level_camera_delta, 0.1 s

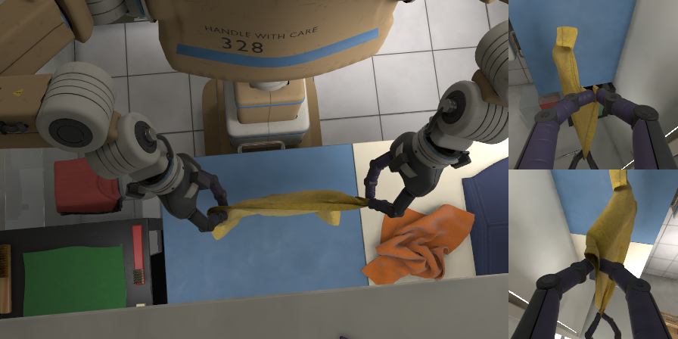R -53 691 18, 43 85 -30, 5 31 95, 0, tips 0 -5 147, 0 10 148. L 196 690 41, -29 88 -37, 21 -32 -92, 0, tips 0 10 145, 0 -5 144. Base. Camera 1972, 0 99 12, 100 0 0

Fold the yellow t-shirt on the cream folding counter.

R500503500t500534476i500452462 L500502500t500487494i500516492 B500500500
